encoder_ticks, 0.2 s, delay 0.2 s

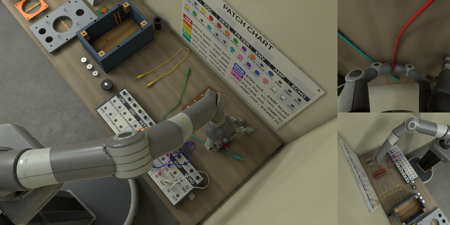R joints 47 72 35 71 123 -65 -131, 644 -412 6, -4 -40 -92, 96 -26 8, 4, tips 0 -16 158, 30 124 157, 0 11 160, -30 124 158. Torso joints 876. Base. Camera 311 -425 1184, 23 22 -95, 66 -75 -2
2584,2872,2450,2854,3450,1306,562,4,0,-16,158,30,124,157,0,11,160,-30,124,158,876,0,0,2048

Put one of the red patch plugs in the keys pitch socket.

2587,2861,2452,2862,3455,1303,563,0,0,-12,156,30,115,164,0,4,156,-30,114,166,876,0,0,2048
